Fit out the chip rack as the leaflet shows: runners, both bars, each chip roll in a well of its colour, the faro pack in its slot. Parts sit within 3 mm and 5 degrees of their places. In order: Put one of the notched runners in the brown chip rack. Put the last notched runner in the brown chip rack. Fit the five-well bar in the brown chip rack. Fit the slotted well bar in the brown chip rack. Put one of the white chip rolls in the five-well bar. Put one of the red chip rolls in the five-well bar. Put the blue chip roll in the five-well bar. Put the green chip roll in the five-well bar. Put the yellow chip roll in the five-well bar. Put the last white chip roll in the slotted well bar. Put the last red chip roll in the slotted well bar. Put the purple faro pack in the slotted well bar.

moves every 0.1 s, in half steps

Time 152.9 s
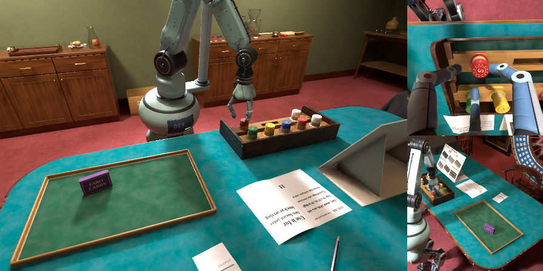C531 R540612480502600500597498477058t500463647i532518647m468518646e493481502

R420478446500514500500
R402486435500518502500
R395494432500518502500
R393500429500518502500
R392500427498518502500
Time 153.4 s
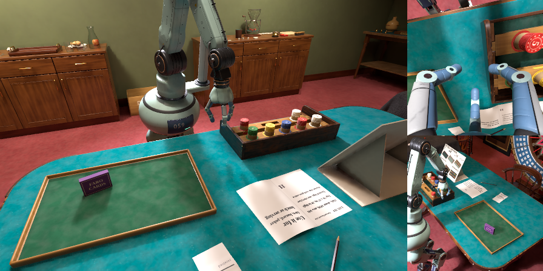C531 R517610464502600501593498464058t500463647i532518647m468519646e480478501

R391500427498518502500
R391500429498518502500
R391502427499518504500
R391502427499518504500
R391500427500520502500
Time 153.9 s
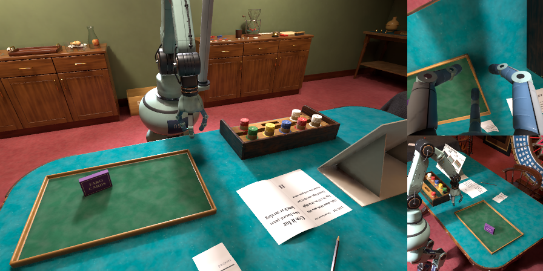C531 R484610442502600500585498447058t500463647i532518647m468519646e473478495

R389500427500520502500
R391502429499518504500
R391502427499518504500
R392502427498518502500
R391502429498518502500
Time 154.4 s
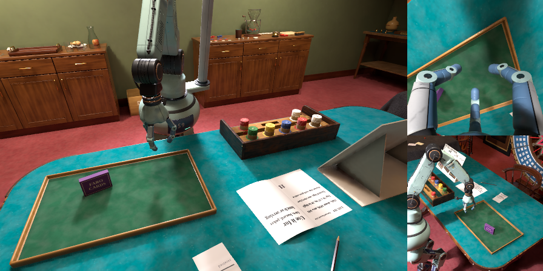C531 R455610422502600500574499433058t500463647i532518647m468519646e465484483

R391502429498518502500
R391502427500518502500
R390502425500518502500
R391502427498518502500
R395502430498518502500
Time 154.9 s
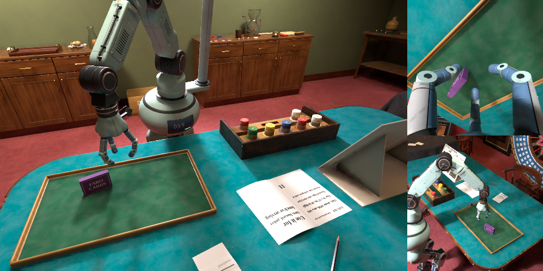C531 R426610403501600500562499422058t500463647i532518647m468519646e452494469

R402502435498518502500
R420502448498514502500
R443502463498510502500
R470500481
hold
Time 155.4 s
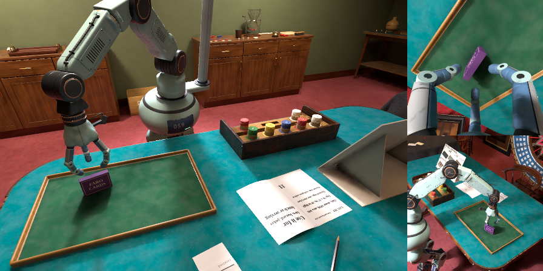C531 R410610392501600500554499416058t500463647i532518647m468519646e442504461

hold
hold
R500522498t500498500i502501500m498501500
R498546498500502500500
R498556498
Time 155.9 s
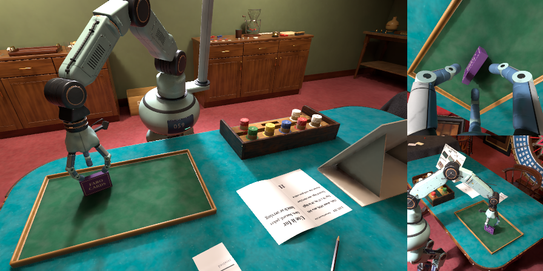C531 R410616392500600500554499416061t500461647i533519647m467519646e441506459

R498554500
R500544502
R500532502
R500516500
hold
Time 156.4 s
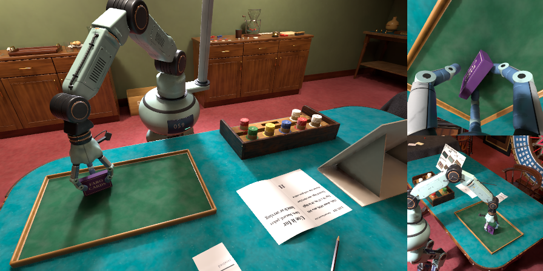C531 R410625392500600499554499416062t500461647i534519647m466520646e440511456

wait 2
Rt500511502i493496502m506496502
Rt500508503
Rt500508504i493496502m507496502
Rt500511501i491495500m509495500
Rt500514499i490494499m510494499
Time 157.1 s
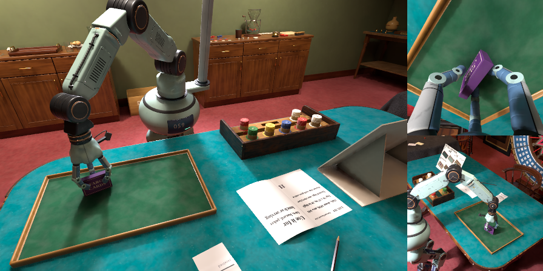C531 R410625392500600499554499416039t500474650i525514649m475514648e440511456

Rt500516497i489494498m511494498
Rt500515496m508495498
Rt500516495i492495497m508495498
Rt500517494i490491496m510492497
Rt500518493i490489495m509490496
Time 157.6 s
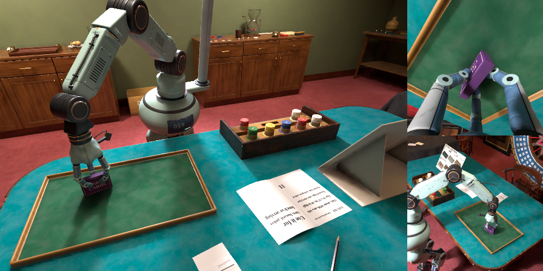C531 R410625392500600499554499416024t500485649i517514648m483514648e440511456

Rt500520491i491485494m509487495
Rt500522489i492482493m509483493
R500498500t500524487m508482493
R500482500
R502462502
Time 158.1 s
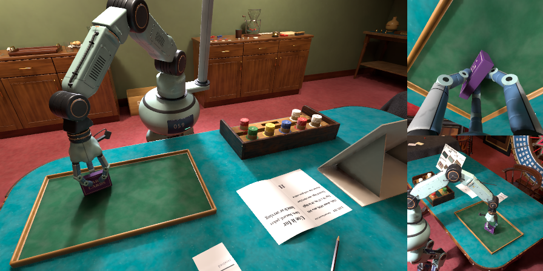C531 R410622392500600499554499416022t500485650i516513648m484513648e440510456

R516454510502500502500
R534456519
R562462534504502499500
R589470548506504499500
R603478558506504501500
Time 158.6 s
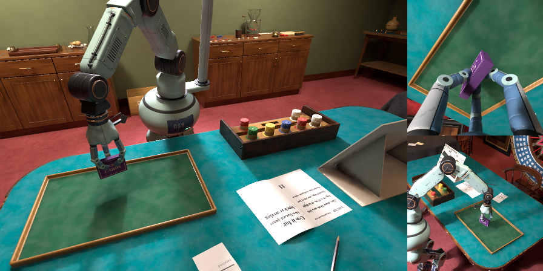C531 R425612401499600502552502415021t500485650i516512648m484513648e448499464

R610484563506504501500
R612486564508504499500
R612488562508504499500
R612488562508504499500
R612488562508504501500
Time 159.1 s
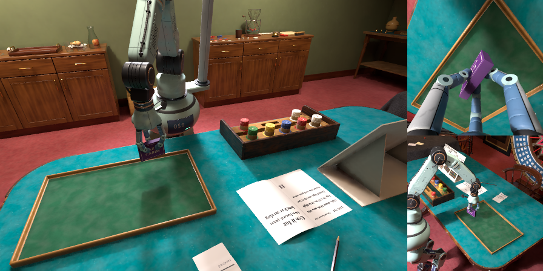C531 R455609419499600508549507413021t500485650i516512648m484513648e463488476

R612488562508504501500
R614488564506504499500
R614488564506504499500
R612488564508504499500
R612488562508504499500
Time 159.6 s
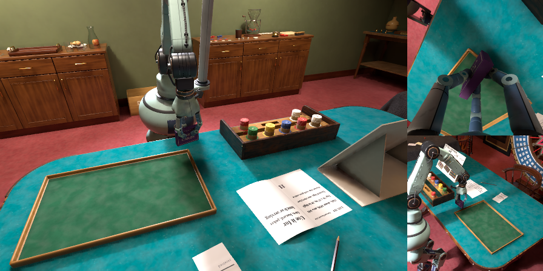C531 R486606437498599513545513412021t500485650i516512648m484513648e473482487

R611488560508504499500
R614488562508502499500
R614488562508502499500
R612488564508504499500
R612488562506504499500
